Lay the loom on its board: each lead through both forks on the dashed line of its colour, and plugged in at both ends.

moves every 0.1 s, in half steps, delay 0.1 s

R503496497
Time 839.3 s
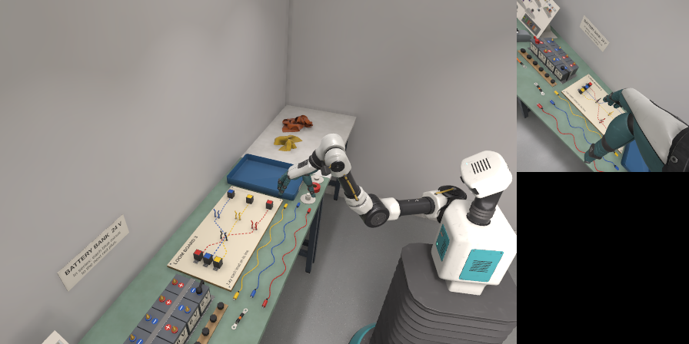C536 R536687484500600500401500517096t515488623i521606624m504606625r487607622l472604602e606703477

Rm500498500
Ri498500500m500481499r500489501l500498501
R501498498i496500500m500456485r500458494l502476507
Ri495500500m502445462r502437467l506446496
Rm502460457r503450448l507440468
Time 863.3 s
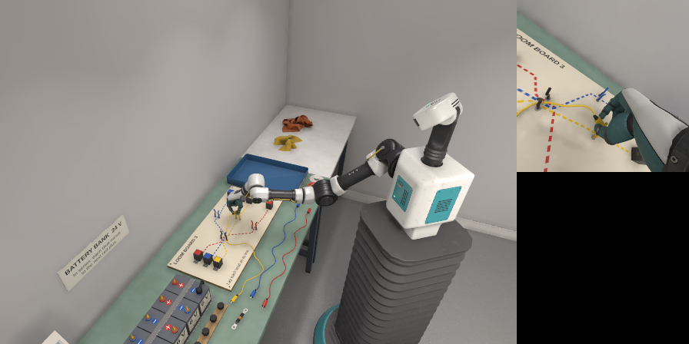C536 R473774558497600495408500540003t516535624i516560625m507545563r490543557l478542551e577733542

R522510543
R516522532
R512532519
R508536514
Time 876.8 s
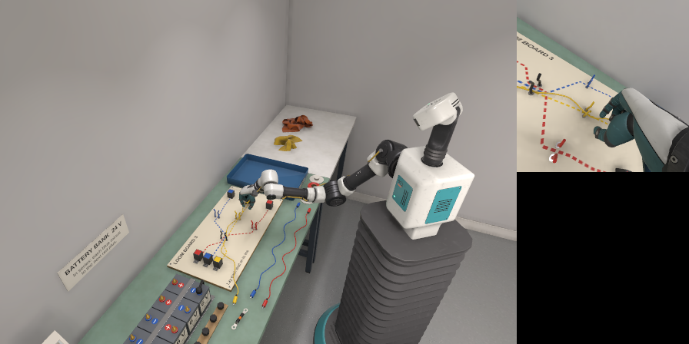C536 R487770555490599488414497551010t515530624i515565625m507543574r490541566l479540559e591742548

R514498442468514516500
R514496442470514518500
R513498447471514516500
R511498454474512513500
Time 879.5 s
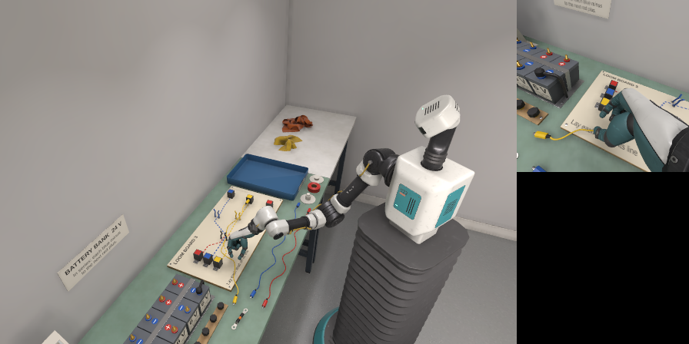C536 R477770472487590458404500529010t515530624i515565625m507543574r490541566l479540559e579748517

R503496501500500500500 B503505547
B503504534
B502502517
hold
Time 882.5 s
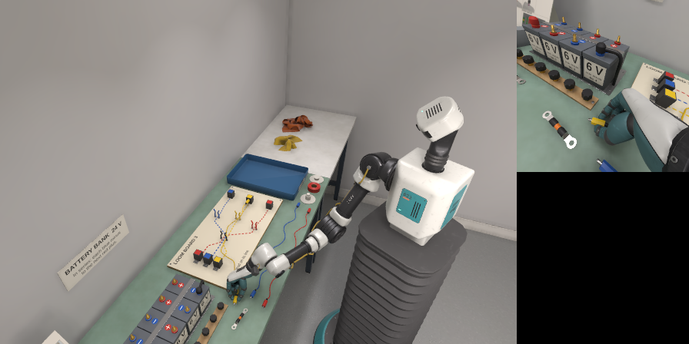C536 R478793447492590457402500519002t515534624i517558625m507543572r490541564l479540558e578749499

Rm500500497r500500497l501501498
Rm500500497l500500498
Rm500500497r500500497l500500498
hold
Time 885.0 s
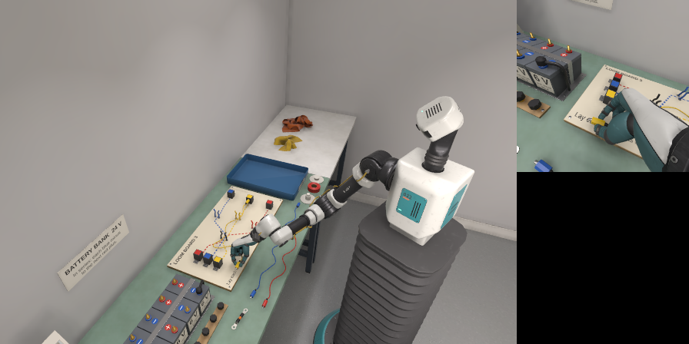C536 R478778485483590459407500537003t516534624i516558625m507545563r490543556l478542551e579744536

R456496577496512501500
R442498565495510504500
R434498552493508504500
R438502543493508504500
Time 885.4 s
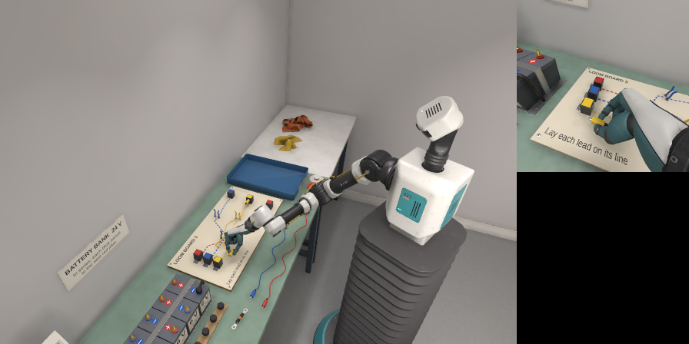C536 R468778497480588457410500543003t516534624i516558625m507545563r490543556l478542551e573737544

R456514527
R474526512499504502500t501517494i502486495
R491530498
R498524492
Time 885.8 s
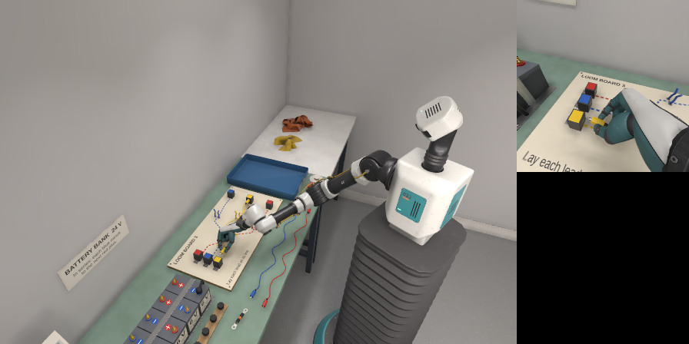C536 R461783500477587456411500545002t516534624i516558625m507545563r490543556l478542551e571737540

R502512491
hold
hold
hold
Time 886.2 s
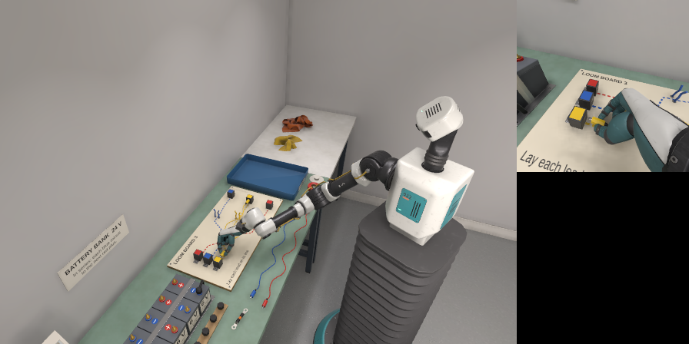C536 R461785499477587456411500546002t516534624i516558625m507545563r490543556l478542551e571738538

hold
R502498499498498501500
R499498498496494501500
R499498498496494501500
R500496500497494503500
R502496499497494503500
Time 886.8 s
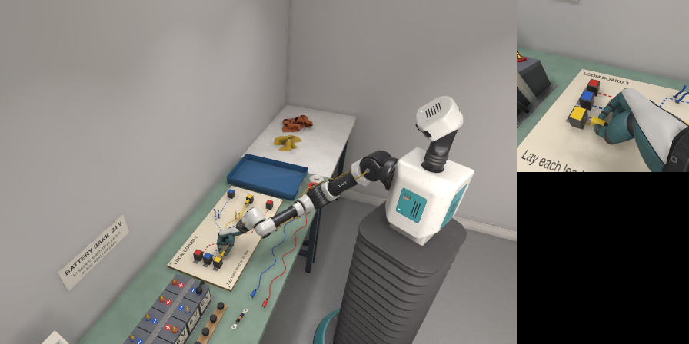C536 R461785499478585453409500542002t516534624i516558625m507545563r490543556l478542551e571738539

R501496498496492501500
R501498496496492501500
hold
R501498496
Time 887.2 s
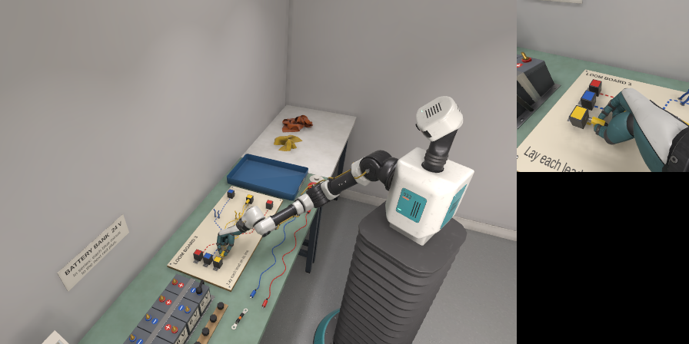C536 R461785499479584450408500538002t516534624i516558625m507545563r490543556l478542551e570737540

R498496494
R500496492
R500496492
R500496494
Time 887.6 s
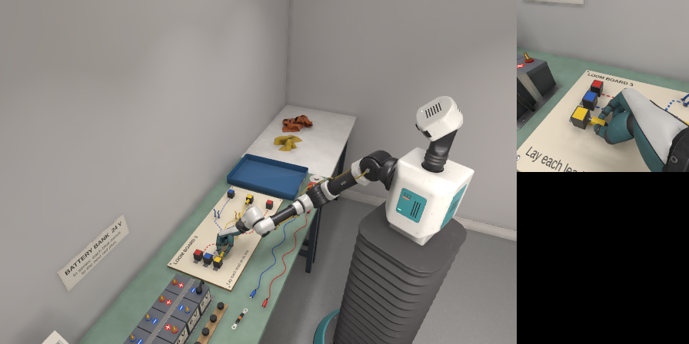C536 R460785498479584450408500538002t516534624i516558625m507545563r490543556l478542551e570738539

R500496494
R500496494
R500496494
R500496492
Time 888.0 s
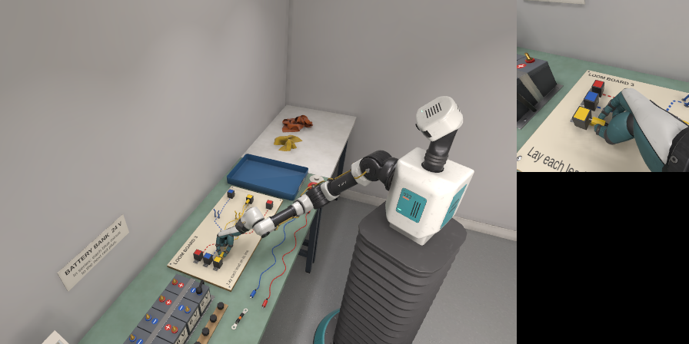C536 R460785497479584450408500538002t515534624i516558625m507545563r490543556l478542551e570738538

R500496492500498500500
R499496490
R499496490500496500500
R497496490498488501500
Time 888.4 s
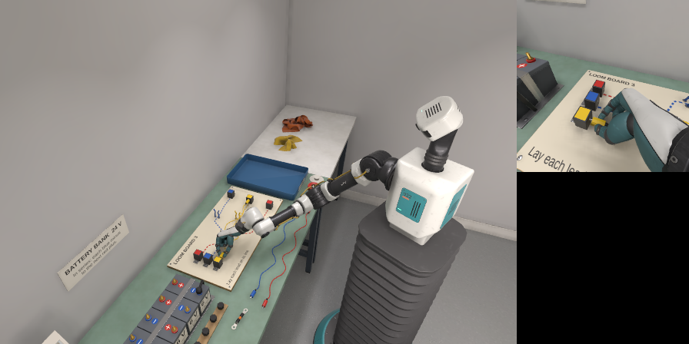C536 R460785497480584450407500538002t514535624i516559625m507545563r490543556l478542551e570738538

R496496493499482502500
R498496492498496501500
R505496488500516500500
R509496487500526500500
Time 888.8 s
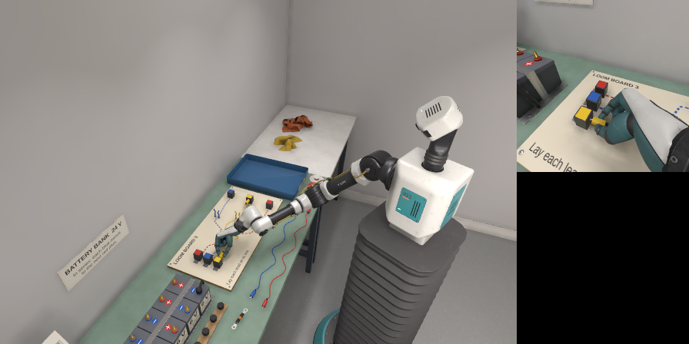C536 R460785497481584450407500536002t514535624i516559625m507545563r490543556l478542551e569738538

R509496487501524502500
R501496489498506501500
R495496491498488501500
R494496493498484501500
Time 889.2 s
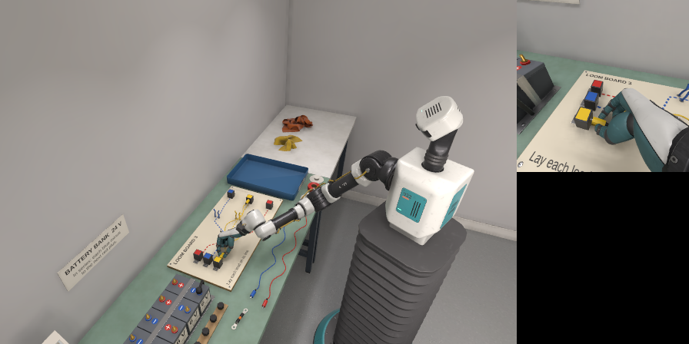C536 R460785496477584451410500543002t514535624i516559625m507545563r490543556l478542551e570739537

hold
hold
hold
hold
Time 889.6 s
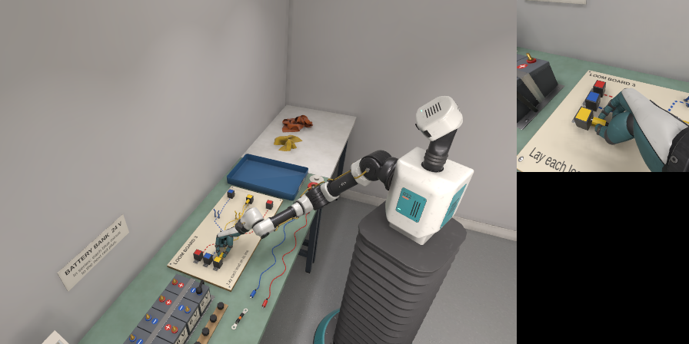C536 R460785496480584450408500538002t514535624i516559625m507545563r490543556l478542551e570738537

R502496493t502508498i501492498
R503496495t499500500i500499500
R503496497t500498500i500502500
R502498499t500496500i499504500
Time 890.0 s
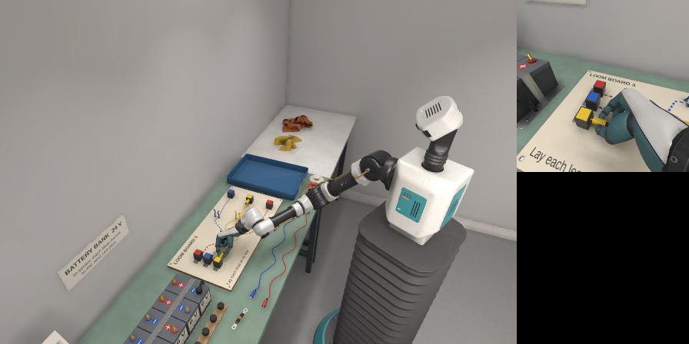C536 R460785496480584450407500538004t513534624i515561626m507545563r490543556l478542551e570738538

R505498509
R509500518i500502500
R511500522t501498500m500500502r500498504l501498503
R512500519m500499507r500499504l501497504
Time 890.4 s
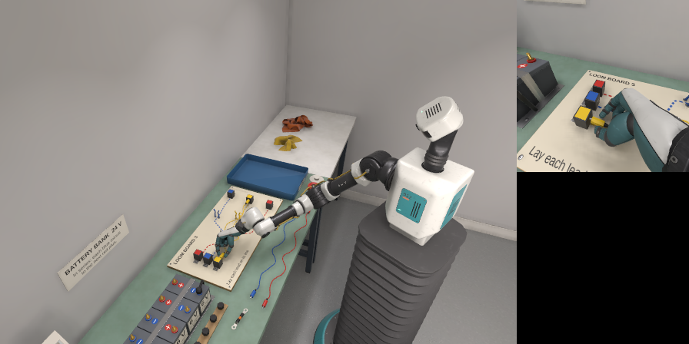C536 R461785498480584450407500538009t514531624i515564626m507545563r490543556l478542551e571737541

R508498512m500499505r500498507l500499504
Rm500498505r500500504l500499502
Rm499499504r500500503l500500502
Rr500500502
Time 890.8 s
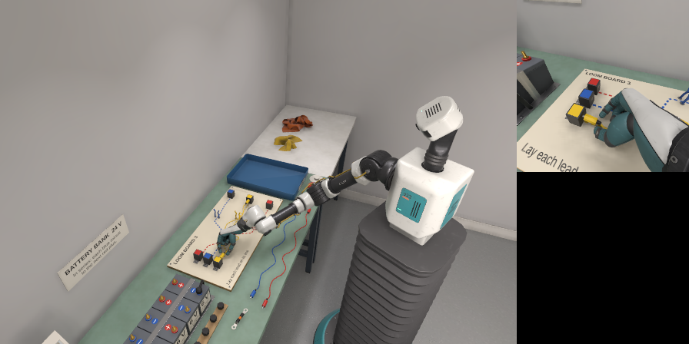C536 R462786501480584450407500538009t514530624i515564626m507543570r490541563l478540555e571737543

Rr500500502l501500502
Rm500501502r500500502
Rl500500502
Rm500501502r500499501l500500502
Rr500499501
R503496497t500504500i500494500
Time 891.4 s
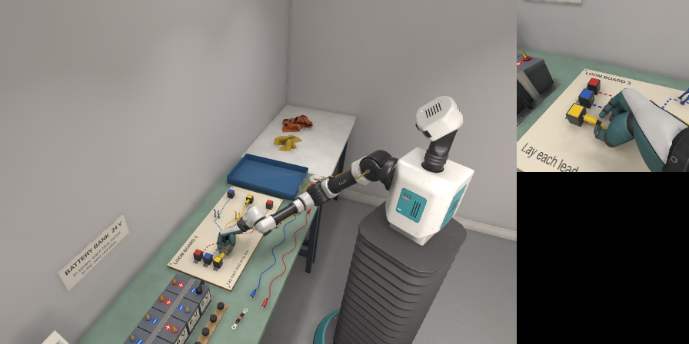C536 R462786500480584450407500538009t514530624i515564626m506544574r490540566l478540559e571737543

R505498494
R505498494t501504500i501493499
Rt501504500i501493499
Ri500499500
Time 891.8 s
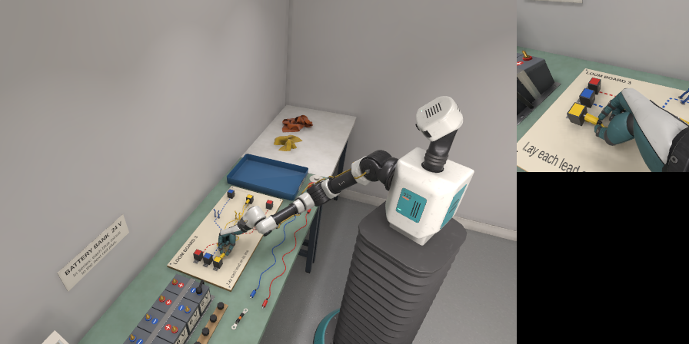C536 R462786500480584450407500538002t515534624i516558626m506544574r490540566l478540559e572737542

Rt500499500i500499500
R501496498t501510497i502488496m500500499r500500499l501500499
R501494496t502521492i504478491m500500497r500500497l501500497
R500492494t503528488i505472486
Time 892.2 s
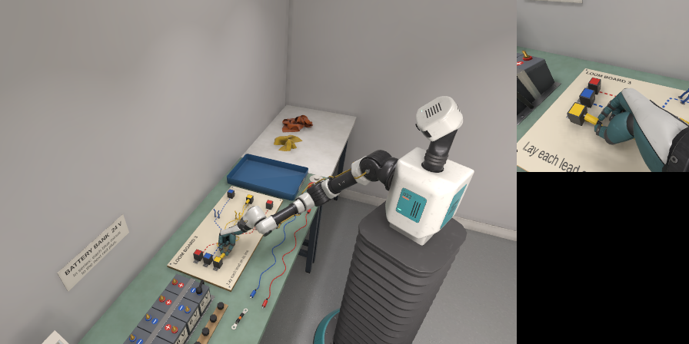C536 R462786500480584450407500538000t515535624i516556625m506544574r490540566l479540559e572737542

R499492490m500500497r500500497l501500497
R498494486m500500497r500500497
R497496482m500500497l500500498
R496494480i505473486m500500497r500500497l500500498
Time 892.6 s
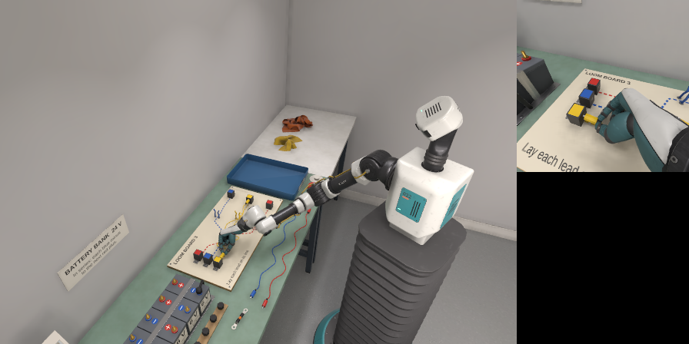C536 R462786500480584450408500539000t515538623i517555625m506544569r490540561l479540555e571737542

R496494478t503525489m500500497l500500498
R497494476m500500497r500501497l500501498
hold
Rm500500497r500501498l500501498
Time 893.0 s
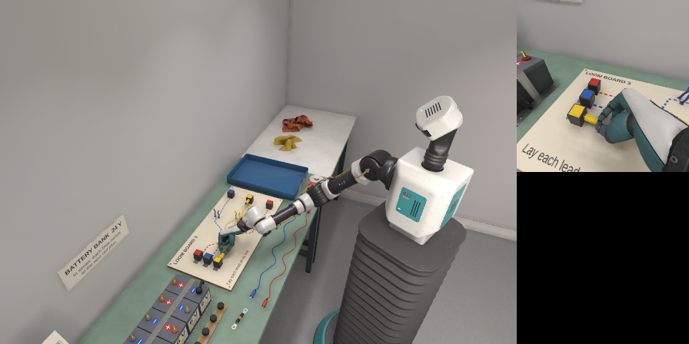C536 R462786500480585451408500539000t515539623i516555625m506544566r490540558l478540553e571738541

hold
hold
R496492478m500501499r500501499l500501499
R493492477
R493490475
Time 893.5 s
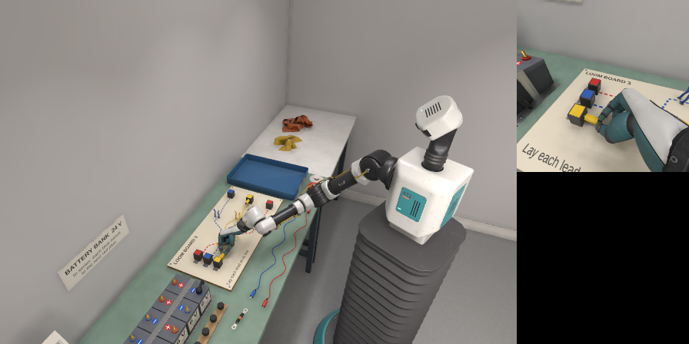C536 R461785499479584451408500539000t515539623i516555625m506545563r490541556l478542551e571738540

R495494476r499502499
R497494474
R496494472
hold
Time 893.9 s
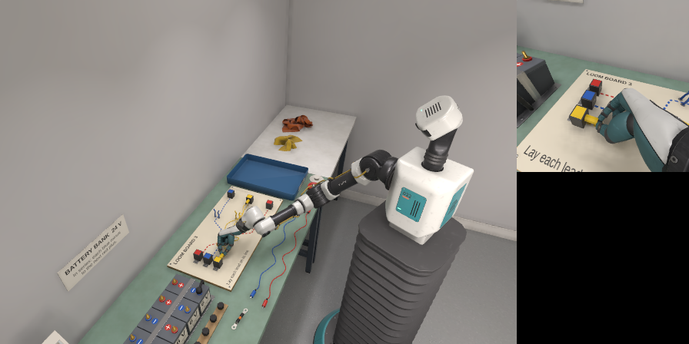C536 R461785499480585451408500539000t514539623i516555625m506545563r490543556l478542550e570738539

hold
R499494482
R500494487
R503496495
R504496499
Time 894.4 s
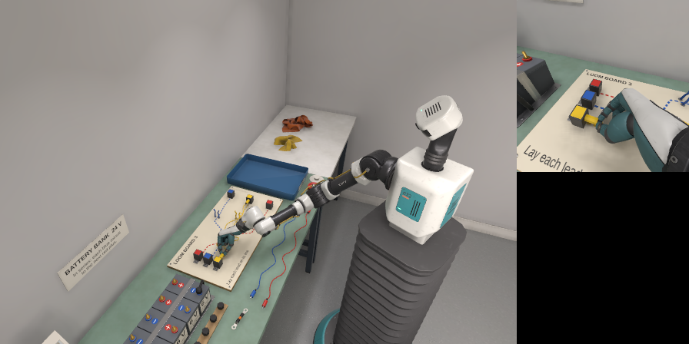C536 R461785499480585451408500538000t515539623i516555625m506545563r490543556l478542550e571737540

hold
hold
R503496495
Rt502517493i503481491m500500502r500499502l500499501
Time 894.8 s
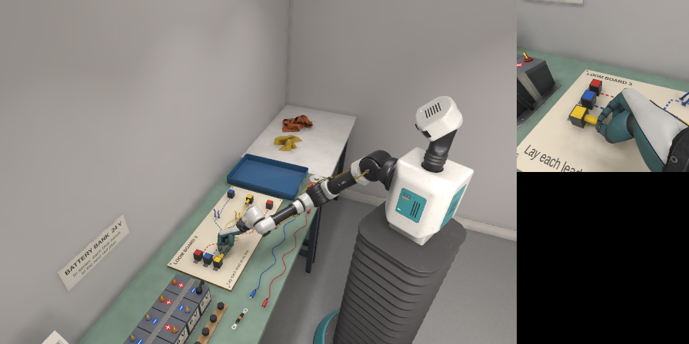C536 R461785499479584450408500538000t515539623i516555625m506545563r490543556l478542550e571737541

Rt501502499i501497498m500500504r500498506l501498505
Rt499492501i497508500m500499506r500499506l501498508
Rt497491501i494510500m500498508r500499508l501498506
Rt498491501i497509500m500499507l500499504
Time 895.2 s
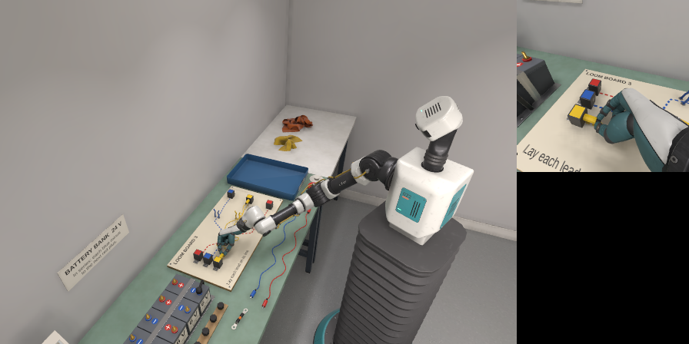C536 R461785499479584450408500538002t516535624i517559625m506544568r490541562l479540557e571737541

Rt499496500m500499504r500499503l500500502
R501498502t500499500i500501500m500500502
Ri500499500
hold
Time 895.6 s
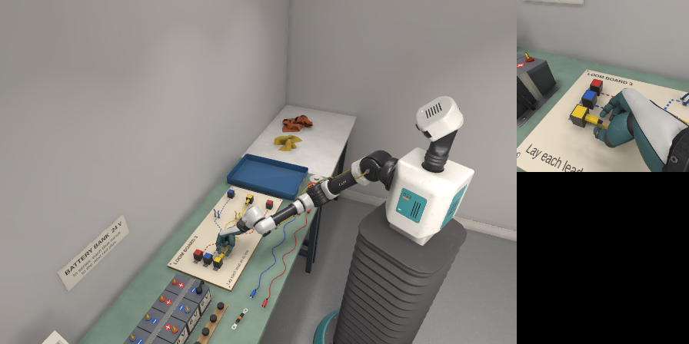C536 R461785499480584450407500538010t515529624i515565625m506543574r490540566l478539559e571737541

R502492499
R503474497
R504452499502500499500
R513434502504500499500
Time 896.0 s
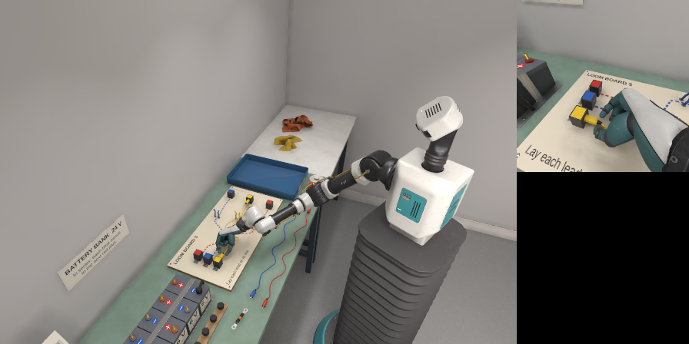C536 R461781499480584450407500538010t515529624i515564625m506543574r490540566l478539560e570735543

R528430504508498498500
R555446509517498495500
R579468513524496491500
R596484516530496489500
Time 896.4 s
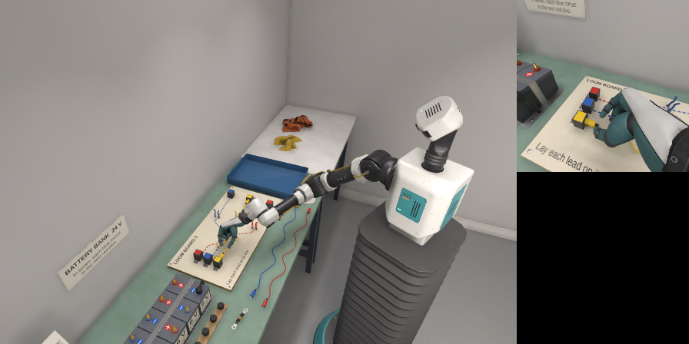C536 R468772501482588456407499537010t515529624i515564625m506543574r490540566l478539560e571727555

R603490518532496489500
R605494517532496489500
R605496517532496487500
R603496518532494487500
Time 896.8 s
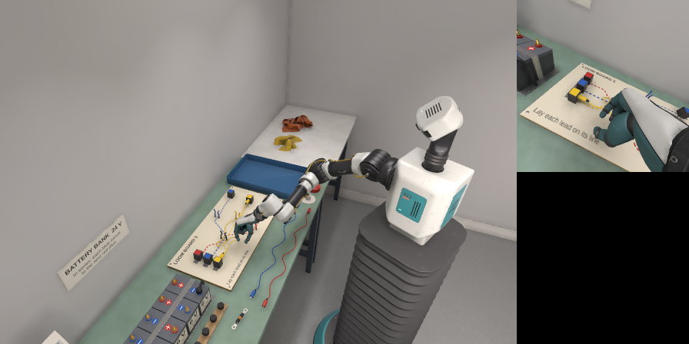C536 R491771506490597478406498535010t515529624i515564625m506543574r490540566l478539560e574715568

R603496518533494486500
R603496516534496488500e494450523
R603498516534496488500e531522508
R603498516533496486500e577594492
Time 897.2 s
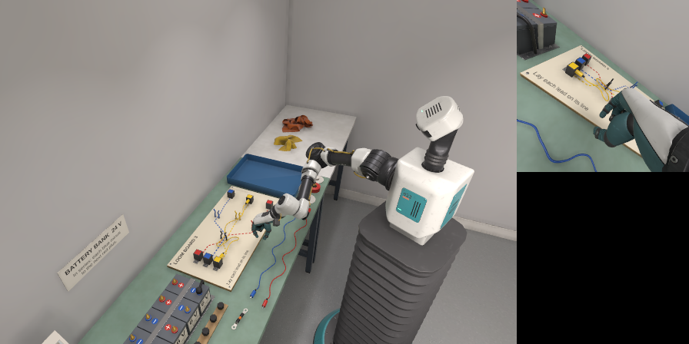C536 R508770510496600496405498532010t515529624i515564625m506543574r490540566l478539560e574706573

R603500516533496486500e612638470
R603500516532496487500
R598502515532496489500
R580500510526498490500
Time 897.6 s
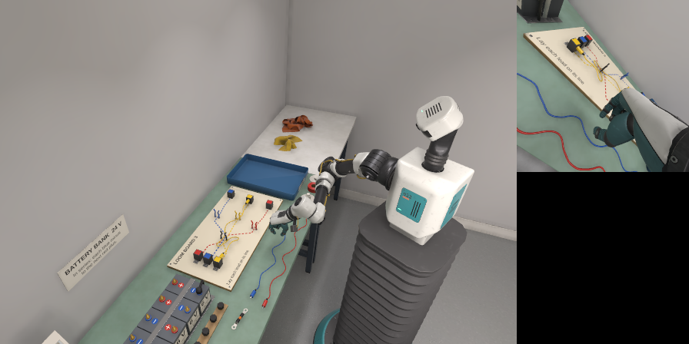C536 R528770515504598517404499529010t515529624i515564625m506543574r490540566l478539560e597732565

R557500504521498492500
R530500502
hold
hold
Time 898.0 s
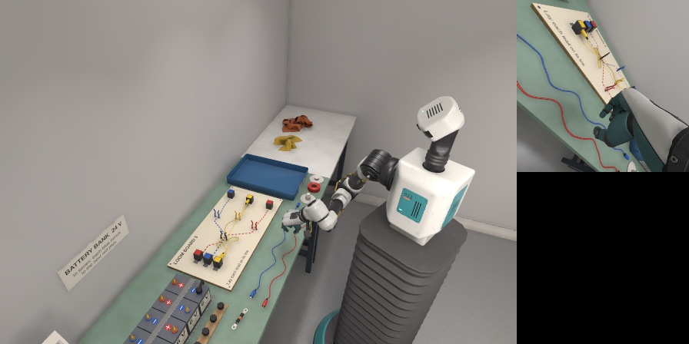C536 R538770517508596528404500527010t515529624i515564625m506543574r490540566l478539560e608741557

hold
hold
hold
R500498494
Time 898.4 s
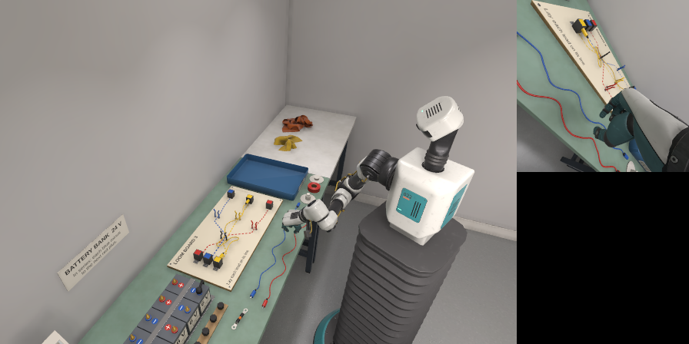C536 R538770517508596528404500527010t515529624i515564625m506543574r490540566l478539560e608741557

R500500492
R500500492
hold
R498498494
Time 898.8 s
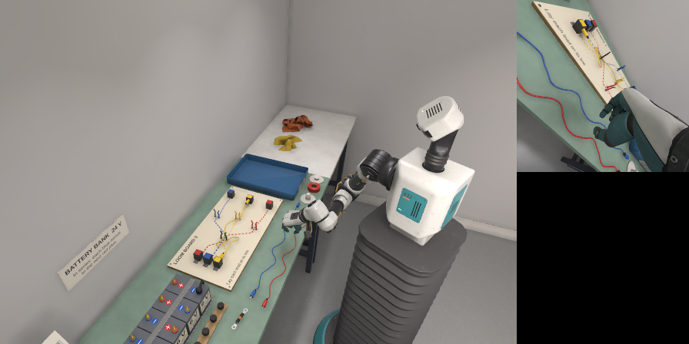C536 R538770516508596528404500527010t515529624i515564625m506543574r490540566l478539560e609742555

hold
hold
hold
B497497499
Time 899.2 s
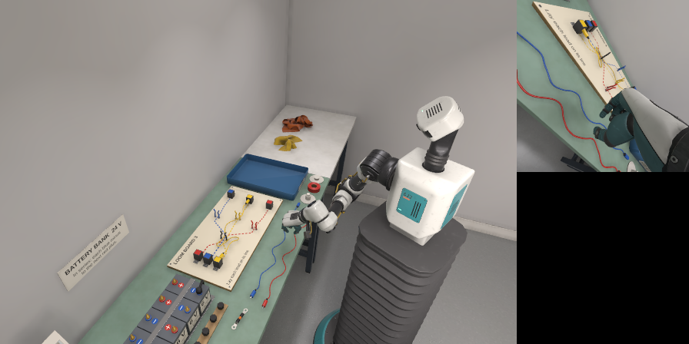C536 R538770516508596528404500527010t515529624i515564625m506543574r490540566l478539560e608742555

B492493497
R502498499 B487488494
B482483492
B478479490
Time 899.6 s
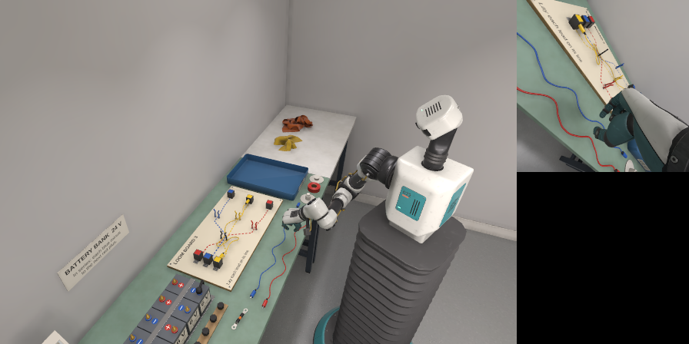C536 R539771524509595528404500529010t515529624i515564625m506543574r490540566l478539560e610742563

B474476489
B472475488
B470473487
B469471486
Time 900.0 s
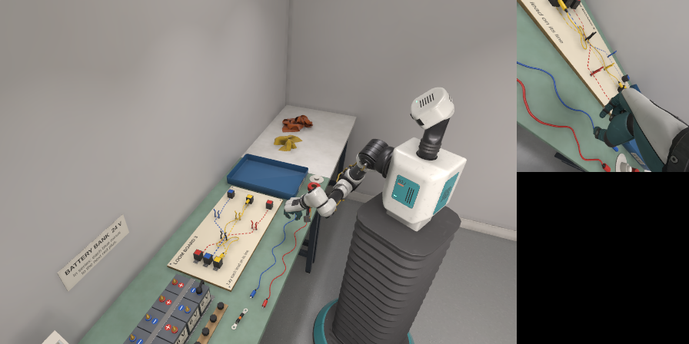C536 R543771544510596528405500532010t515529624i515564625m506543574r490540566l478539560e615742579

B468470486
B468471486
B469472486
B471474487
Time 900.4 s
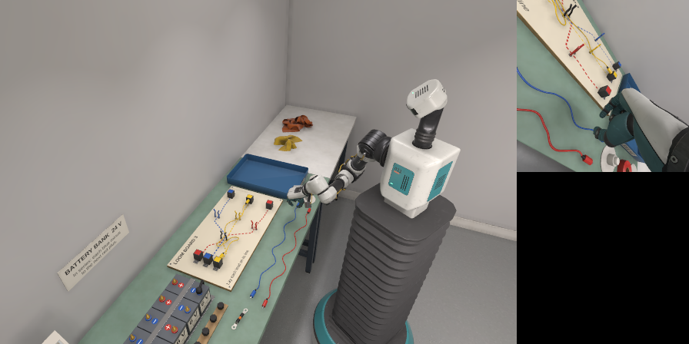C536 R548771567511596527407500536010t515529624i515564625m506543574r490540566l478539560e622742598

B474477489
B478480491
B483483492
B486487494
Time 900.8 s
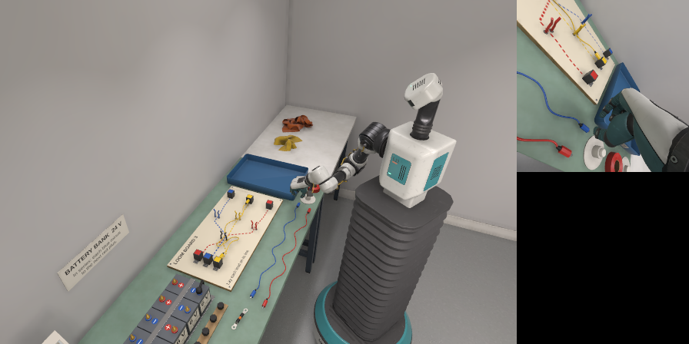C536 R552770582511596527408500539010t515529624i515564625m506543574r490540566l478539560e627743611

B491492496
hold
hold
hold
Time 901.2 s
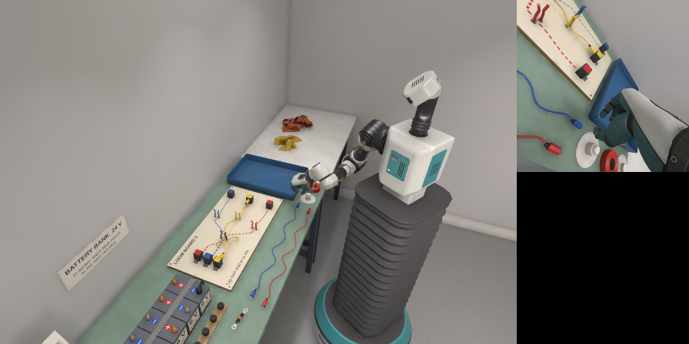C536 R553770586512596527408500540010t515529624i515564625m506543574r490540566l478539560e628743614

hold
hold
hold
R500522500
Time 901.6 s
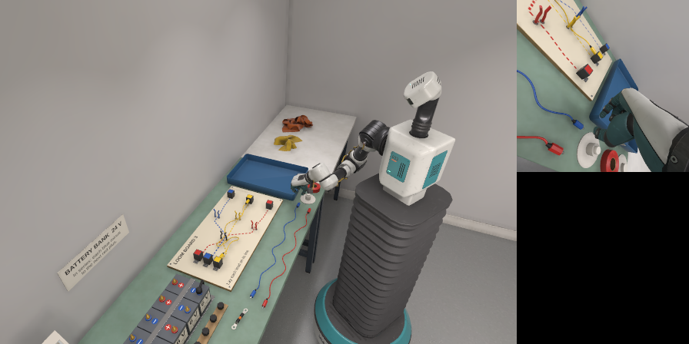C536 R553770586512596527408500540010t515529624i515564625m506543574r490540566l478539560e628742615

R500546500
R503572501
R501580502
R501576502
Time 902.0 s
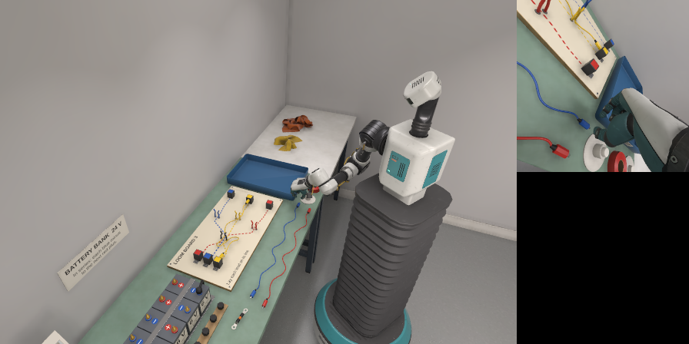C536 R553782587512596527408500540010t515529624i515564625m506543574r490540566l478539560e634744612

R501562502
R500542500
R501528497
R498514496
